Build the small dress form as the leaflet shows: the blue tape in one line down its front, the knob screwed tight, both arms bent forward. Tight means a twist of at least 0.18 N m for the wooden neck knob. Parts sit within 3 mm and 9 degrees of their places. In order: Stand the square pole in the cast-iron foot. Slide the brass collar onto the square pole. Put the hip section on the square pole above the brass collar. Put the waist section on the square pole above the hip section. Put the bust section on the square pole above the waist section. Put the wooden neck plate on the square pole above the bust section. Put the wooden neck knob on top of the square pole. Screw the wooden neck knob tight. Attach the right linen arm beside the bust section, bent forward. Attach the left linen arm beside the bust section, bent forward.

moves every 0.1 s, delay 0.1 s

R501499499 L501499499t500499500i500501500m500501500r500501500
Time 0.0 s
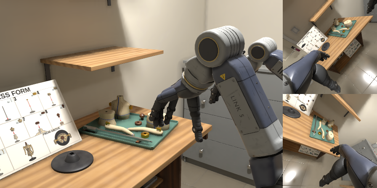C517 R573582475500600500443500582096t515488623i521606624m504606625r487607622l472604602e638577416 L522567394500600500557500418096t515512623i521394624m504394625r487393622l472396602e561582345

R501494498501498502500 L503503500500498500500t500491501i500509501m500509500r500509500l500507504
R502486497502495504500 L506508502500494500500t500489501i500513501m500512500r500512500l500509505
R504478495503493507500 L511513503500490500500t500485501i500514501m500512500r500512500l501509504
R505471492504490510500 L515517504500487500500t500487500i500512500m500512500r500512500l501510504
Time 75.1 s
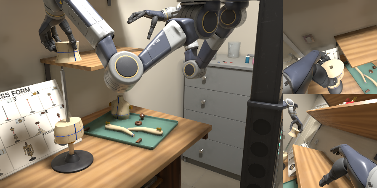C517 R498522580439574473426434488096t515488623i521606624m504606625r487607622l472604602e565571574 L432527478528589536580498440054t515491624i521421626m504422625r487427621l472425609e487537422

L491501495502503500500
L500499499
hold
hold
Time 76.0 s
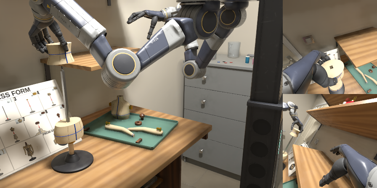C517 R498522580439574473426434488096t515488623i521606624m504606625r487607622l472604602e565571574 L429527477529588536579499438054t515491624i521421626m504422625r487427621l472425609e486536422

hold
hold
hold
L502502500501501500500t499481498i500511498m501507498r500501500
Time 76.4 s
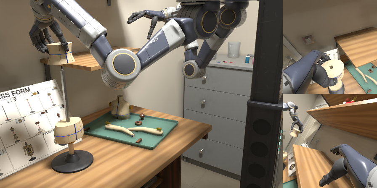C517 R498522580439574473426434488096t515488623i521606624m504606625r487607622l472604602e565571574 L430527477529588536579499438054t515491624i521421626m504422625r487427621l472425609e486536423

L503505500
L502507500
L502508500
L502509501
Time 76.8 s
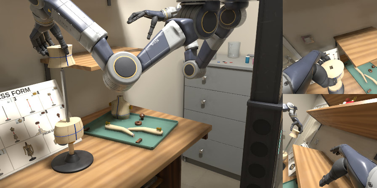C517 R498522580439574473426434488096t515488623i521606624m504606625r487607622l472604602e565571574 L430531477530588537578500438054t513491624i521421625m504422625r487426622l472425609e487539423

L502508501
L502508500t502481498i500510499
L501507500
L501504500
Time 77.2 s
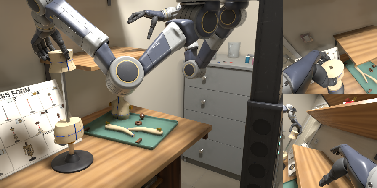C517 R498522580439574473426434488096t515488623i521606624m504606625r487607622l472604602e565571574 L430535478530588537578500438054t514491624i521421625m504422625r487426622l472425609e489542423

hold
hold
hold
L502510500
L502524500
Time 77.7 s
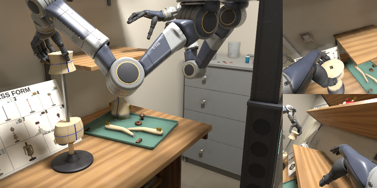C517 R498522580439574473426434488096t515488623i521606624m504606625r487607622l472604602e565571574 L430536478529588537578500438054t514491624i521421625m504422625r487426622l472425609e489543423

L502534500
L502539500e516522501
L502542501e517521502
L502542500e517521504
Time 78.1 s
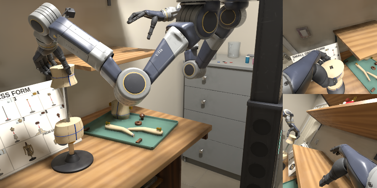C517 R498522580439574473426434488096t515488623i521606624m504606625r487607622l472604602e565571574 L430552477530588537578500438054t514491624i521421625m504422625r487426622l472425609e496553425

L502542500e516520506
L501542500t503481498m500507498e515519507
L501540501e514517507
L502537500500499501500e513514506
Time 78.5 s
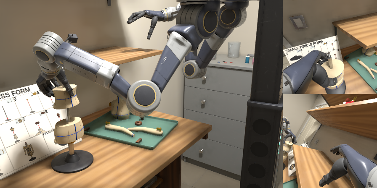C517 R498522580439574473426434488096t515488623i521606624m504606625r487607622l472604602e565571574 L430571478530588537578500438054t515491624i521421625m504422625r487427622l472425609e503561428

L502529500
L502519500
L502508501
hold
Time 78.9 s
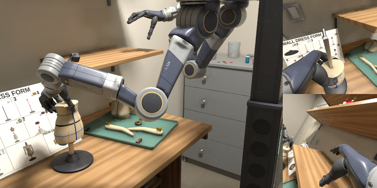C517 R498522580439574473426434488096t515488623i521606624m504606625r487607622l472604602e565571574 L430583478529588538579501438054t516491624i521421625m504422625r487427622l472425609e506565429

L501499500t500481498
hold
hold
hold
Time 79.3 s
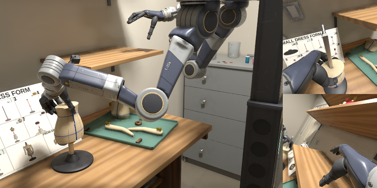C517 R498522580439574473426434488096t515488623i521606624m504606625r487607622l472604602e565571574 L430583477529588537579501438054t516491624i521421625m504422625r487427622l472425609e506565429

Lt500490499i500505499m500503499
Lt501500500i500501500m500501500r500501500
Lt500502500i500498500m500499500r500498500l500498500
Lt500502500i500497500m500497500r500497500l500497500
Lt500503500i500496500m500496500r500495500l500495500
Lt500506500i500492500m500490500r500488500l500489500
Lt500509500i500488500m500486500r500481500l501484498
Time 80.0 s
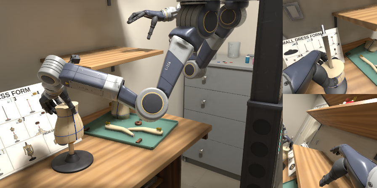C517 R498522580439574473426434488096t515488623i521606624m504606625r487607622l472604602e565571574 L430583478529588537579501438062t516494624i521417625m504418625r487423622l472421609e506565429

Lt499506500
hold
Lr500497500l500497499
Ll499498499
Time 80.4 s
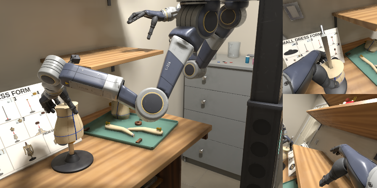C517 R498522580439574473426434488096t515488623i521606624m504606625r487607622l472604602e565571574 L430583477529588537579501438081t515502624i521406625m504405625r487405622l473406607e506565429

Ll499498499
hold
Ll500501501
L500495499
L498488496l500501500
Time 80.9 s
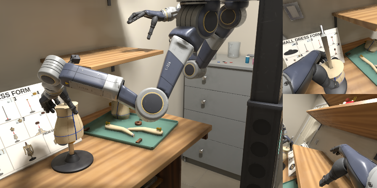C517 R498522580439574473426434488096t515488623i521606624m504606625r487607622l472604602e565571574 L430582477529588537579501438081t515501624i521406625m504405625r487405622l472405607e506564429

L495481493l500498499
L494476491l500498499
L493472489
L492472489
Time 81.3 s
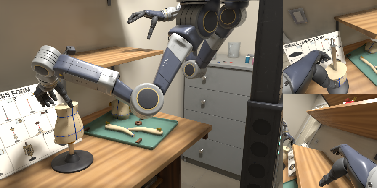C517 R498522580439574473426434488096t515488623i521606624m504606625r487607622l472604602e565571574 L427572473529588537579501438081t515501624i521406625m504405625r487405622l473406608e501559427

L493476491
L495481493
L498487495
hold
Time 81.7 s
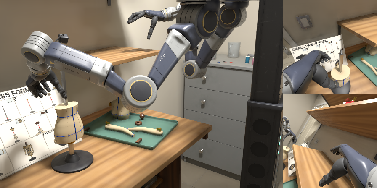C517 R498522580439574473426434488096t515488623i521606624m504606625r487607622l472604602e565571574 L424564470529588537579501438081t515501624i521406625m504405625r487405622l473406608e497554425

L501498500
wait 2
Li499499500m500501500
Lt500502500i498496500m500512499r500507500l500499500
Lt500506500i496492500m501539482r501533491l502517503
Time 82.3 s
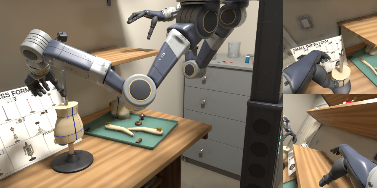C517 R498522580439574473426434488096t515488623i521606624m504606625r487607622l472604602e565571574 L424564470529588537579501438081t515502624i521405625m504406625r487405622l473406608e497554425

Lt500509499i495491499m501545464r502552468l505546491
Lt500508498i496493498m502536457r502545451l507555466
Lt500505499m501515470r502521457l503535452
Lr501505475l501510461
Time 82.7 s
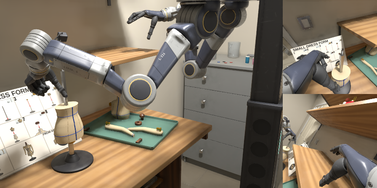C517 R498522580439574473426434488096t515488623i521606624m504606625r487607622l472604602e565571574 L424564470529588537579501438071t515511623i516395624m506455582r490460576l479463578e497554425

Lm500502493
Lm500500495r500501496l501500497
Ll501500498
hold
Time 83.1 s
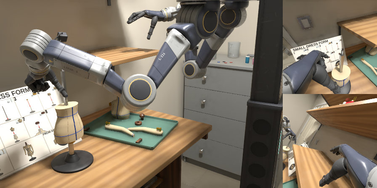C517 R498522580439574473426434488096t515488623i521606624m504606625r487607622l472604602e565571574 L424564470529588537579501438072t515512623i515394623m506457575r490460567l479462561e497554425

hold
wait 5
L511498492502500499500t500495501i499512502e506502493
L521498483503500497500t500489501i499518502
L532499476505500496500t500489501i500516501
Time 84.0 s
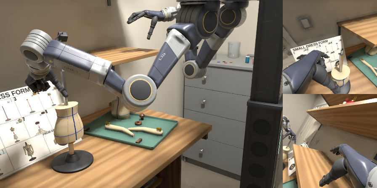C517 R498522580439574473426434488096t515488623i521606624m504606625r487607622l472604602e565571574 L426564467530587539579501438066t515509624i515400625m506456574r490460566l479461560e500555423

L541499476507500495500t500487500i500512500
L547501489508500494500t500488500i500504500
L548504506509502493500t500489500i500505500
L543508523509503492500t500496500i500506500m500500499r500499499e526523513
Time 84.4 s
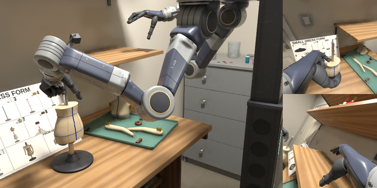C517 R498522580439574473426434488096t515488623i521606624m504606625r487607622l472604602e565571574 L445564461536580548579502439043t515494624i515415625m506456574r490460566l479461560e513565423

L536510535508503492500t500498500i500503500m500501500e523521518
L529512543507502493500t500496500i500504500e519520522
L524513546507502495500t500498500i500499500
L520514547507502495500r500500501
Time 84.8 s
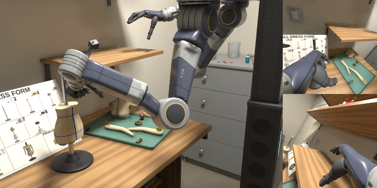C517 R498522580439574473426434488096t515488623i521606624m504606625r487607622l472604602e565571574 L459569478545569556577502436036t515489624i515420625m506457574r490459566l479461559e522575433

L516515548506502495500i500498500m500499500
L513517548506501496500
L512517548506500496500
L510518548506500496500
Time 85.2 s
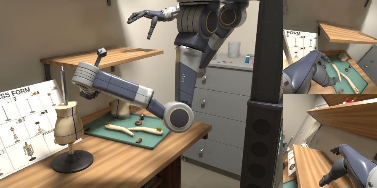C517 R498522580439574473426434488096t515488623i521606624m504606625r487607622l472604602e565571574 L465576500551560562576503435036t515489624i515418625m506456574r490460566l479461559e528580443

L508520548506499497500
L506522547506498497500e507503511
L505523547506498496500
L503524546506497496500
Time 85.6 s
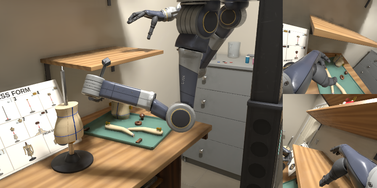C517 R498522580439574473426434488096t515488623i521606624m504606625r487607622l472604602e565571574 L467584522554551567576505435037t515489624i515418625m506456574r490460566l479461559e530581449

L502525546506496497500
L501525545505495497500
L501524545505494497500
L501523546505494497500
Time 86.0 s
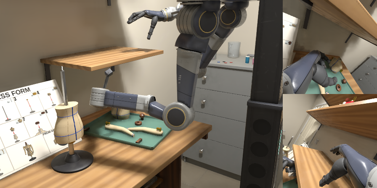C517 R498522580439574473426434488096t515488623i521606624m504606625r487607622l472604602e565571574 L467595542553542574580505440037t515489624i515418625m506456574r490460566l479461559e528581453

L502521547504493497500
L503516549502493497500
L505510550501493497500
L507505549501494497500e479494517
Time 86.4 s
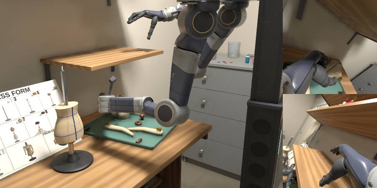C517 R498522580439574473426434488096t515488623i521606624m504606625r487607622l472604602e565571574 L467603564549536580585504447037t515489624i515418625m506456574r490460566l479461559e521580458

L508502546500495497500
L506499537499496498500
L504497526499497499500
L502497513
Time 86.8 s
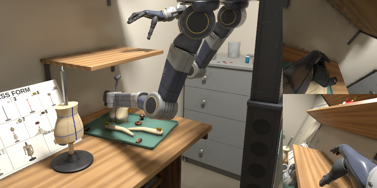C517 R498522580439574473426434488096t515488623i521606624m504606625r487607622l472604602e565571574 L470605583545534582588500452037t515489624i515418625m506456574r490460566l479461559e513577465

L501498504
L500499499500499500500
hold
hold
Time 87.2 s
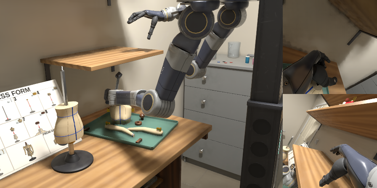C517 R498522580439574473426434488096t515488623i521606624m504606625r487607622l472604602e565571574 L470604585544534583588500453037t515489624i515418625m506456574r490460566l479461559e513577466

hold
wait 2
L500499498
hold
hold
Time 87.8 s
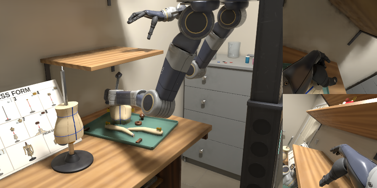C517 R498522580439574473426434488096t515488623i521606624m504606625r487607622l472604602e565571574 L469604585544534583588500453037t515489624i515418625m506456574r490460566l479461559e513577466

hold
L497495490502499501500t500497500i500503500r500500499
L495491480503497501500t501491499i501509499m500500498r500500498l500499499
L499491471502496501500t500496500i500504500m500501500r500500499l500499500
L505494467501496500500t500501500i500499500r500500501
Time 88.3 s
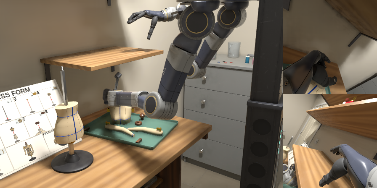C517 R498522581439574473426434488096t515488623i521606624m504606625r487607622l472604602e565571574 L468603581542533585589502455032t515486624i515421625m506456574r490460566l479461559e516579463

L507500472499496499500m500500501r500500501l500500501
L507506482498497499500i500497500
L505506492498499499500
hold
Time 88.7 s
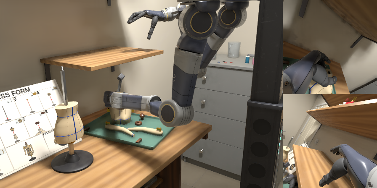C517 R499522580439574473426434488096t515488623i521606624m504606625r487607622l472604602e565571574 L471603569537534587592500461033t515487624i515420625m506456574r490460566l478461560e529582458

hold
hold
hold
L501505498
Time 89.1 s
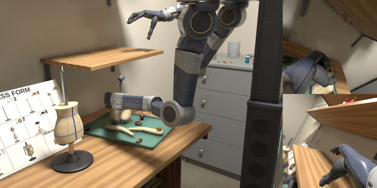C517 R498522580439574473426434488096t515488623i521606624m504606625r487607622l472604602e565571574 L471603569537534586592500461034t515487624i515420625m506456574r490460566l478461560e529582458

L501511498
L501512499
L501510500
L501505500
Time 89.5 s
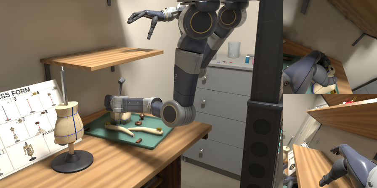C517 R498522580439574473426434488096t515488623i521606624m504606625r487607622l472604602e565571574 L471608569537534586592500461034t515487624i515420625m506456574r490460566l478461560e529582458

L501501499
hold
Lt500495500i500504500
Lt500494500i500505500
hold
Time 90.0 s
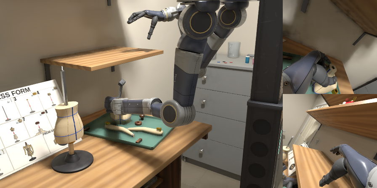C517 R498522580439574473426434488096t515488623i521606624m504606625r487607622l472604602e565571574 L471609569537534586592500461031t515485624i515422625m506456574r490460566l478461560e529582458

Lt500496500i500505500
Lt500496500i500505500
hold
Lt500496500i500504500
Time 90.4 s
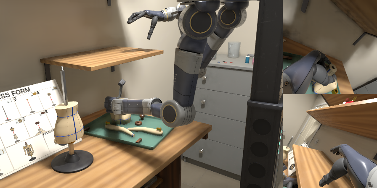C517 R498522580439574473426434488096t515488623i521606624m504606625r487607622l472604602e565571574 L471609569537534586592500461022t515479624i515427625m506456574r490460566l478461560e529582458

Lt500496500i500505500
Lt500496500i499500500
Lt500498499i500503499
Lt500492498i501509498m500500498r500500498l501500498
Lt501486496i502516496m500500497r500500497
Lt501484496i502517496m500500497l501500497
Lt501484496i502517496m500500497r500500497
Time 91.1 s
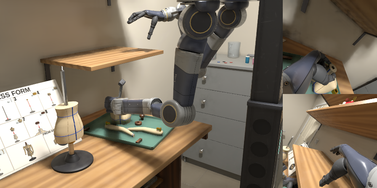C517 R498522580439574473426434488096t515488623i521606624m504606625r487607622l472604602e565571574 L471609569537534586592500461017t515476624i515430625m506456571r490460563l479461557e529582458

Lm500500497r500500497l501500497
Lm500500497
Lm500500497r500500497l500500498
Lm500500497l500500498
hold
Lm500500497r500499497l500499498
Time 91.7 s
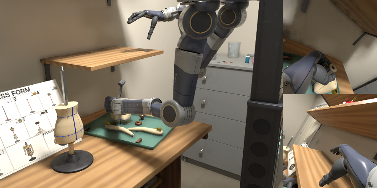C517 R498522580439574473426434488096t515488623i521606624m504606625r487607622l472604602e565571574 L471609569537534586592500461018t515476624i515430625m506456566r490460559l479460553e529582458

hold
L501498499
L500490499m500499498r499499499l500499499
L500480497e499499495
L497476487500498499500e507500493
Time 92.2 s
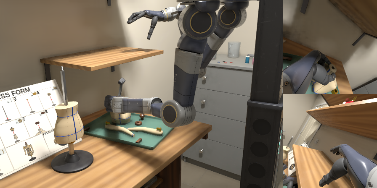C517 R498522580439574473426434488096t515488623i521606624m504606625r487607622l472604602e565571574 L471605568537534586592500460018t514476624i515430625m506455563r490459557l478459552e529582457

L493476475501496499500r500499499l500499499
L492478466501496500500
L491479461500496500500
L490480459500495500500
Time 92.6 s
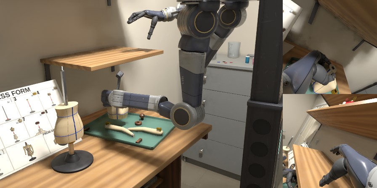C517 R498522580439574473426434488096t515488623i521606624m504606625r487607622l472604602e565571574 L467595555532534589594499467018t514476624i515430625m506455563r490458556l478458551e541583457

L490482458500495500500
L491482457500496500500
L492482457501496500500
L492482457501495500500
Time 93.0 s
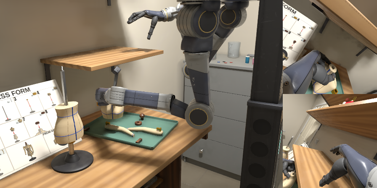C517 R498522580439574473426434488096t515488623i521606624m504606625r487607622l472604602e565571574 L463588536524534591597499474018t514476624i515430625m506455563r490458556l478458551e550583461

L493481457500495500500
L494479458500495500500
L494478459500495500500t503484497r500499500
L495476460500494500500
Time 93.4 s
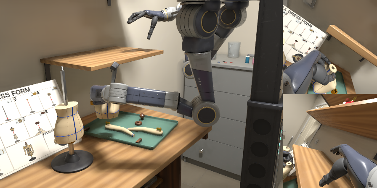C517 R498522580439574473426434488096t515488623i521606624m504606625r487607622l472604602e565571574 L460579518516534593599499483018t514476624i515431625m506455563r490458556l478458551e553583464

L495474460501494500500
L496471463501494500500
L496468466500493501500
L497465469500492501500
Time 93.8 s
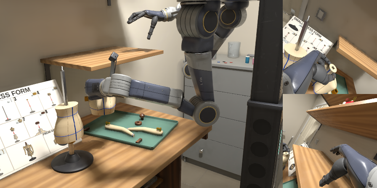C517 R498522580439574473426434488096t515488623i521606624m504606625r487607622l472604602e565571574 L458567501506534594600499494018t515476624i515431625m506455563r490457556l478458551e551583464

L498462472500492500500
L498459476500492500500
L498458480501491500500
L497456485501491500500
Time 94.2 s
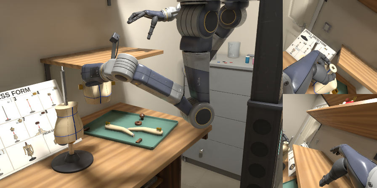C517 R498522580439574473426434488096t515488623i521606624m504606625r487607622l472604602e565571574 L456549490493534594600499507018t515476624i515431625m506455563r490457556l478458551e544584460

L497455489500491500500e471497474
L496454492500491500500
L495454494500490500500
L492454497501489500500
